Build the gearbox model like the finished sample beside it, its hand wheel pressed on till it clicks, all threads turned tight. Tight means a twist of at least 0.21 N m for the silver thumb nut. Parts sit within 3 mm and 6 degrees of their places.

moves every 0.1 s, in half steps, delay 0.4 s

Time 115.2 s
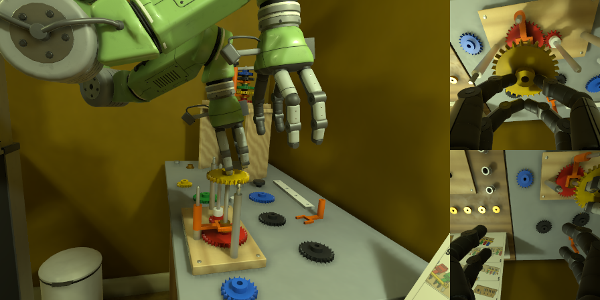C511 R523510352516599504476500597100t518442646i518558646m482558646r482442646e446485334 L507535389526597502492500600020t519518646i518482646m482494642r482506642e424496419

L497562501500500493500
L495564501501500491500
L495562501502500489500
L496554500501500491500
L496542500
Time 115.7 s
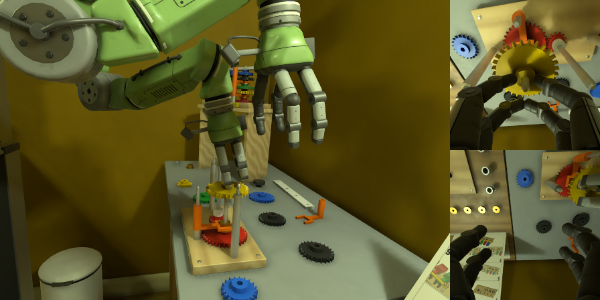C511 R523510352516599504476500597100t518442646i518558646m482558646r482442646e446485334 L507544389528596502492500600020t519518646i518482646m482494642r482506642e422499420

L497530501499500497500
L497520501
Lt500488495i500517493m500504498r500496498
Lt500492498i500511497m500498501r500502501
L497500501t500494498i500509497m500497501r500504501
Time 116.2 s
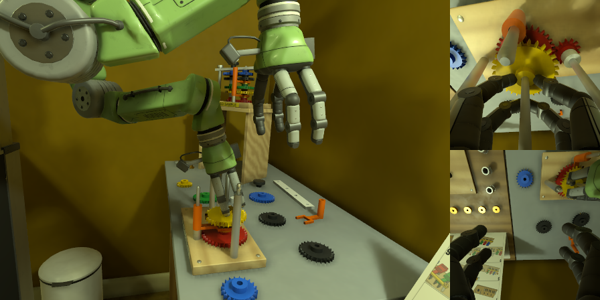C511 R523510352516599504476500597100t518442646i518558646m482558646r482442646e446485334 L506559389534594503492500600020t519518646i518482646m482494642r482506642e417504422

Lm500497501
Lt500495498i500507498m500499500r500501500
Lt500498500i500503500m500501500r500499500
L499498502t500501500i500499500
Lt500501500m500499500r500500499
